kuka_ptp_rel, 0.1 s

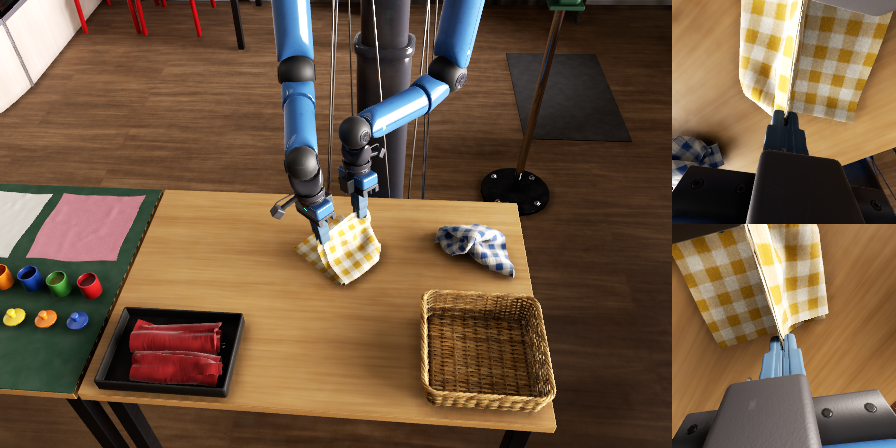R joints -14 11 80 9 -86 -125, 504 -72 113, 5 17 -98, 65 74 16, 3. L joints -38 2 92 -9 -89 -2, 403 5 112, 16 8 -98, -63 -76 -16, 2. Torso joints 827. Base. Camera 1449 165 1156, -68 -15 -72, -18 98 -3

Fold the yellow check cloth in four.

R: PTP_REL {A1 0.63, A2 -0.70, A3 0.15, A4 0.34, A5 0.44, A6 -0.70}
R: GRIP(5.2)
L: PTP_REL {A1 -0.91, A2 -0.11, A3 -0.70, A4 -0.08, A5 0.65, A6 1.03}
L: GRIP(4.3)
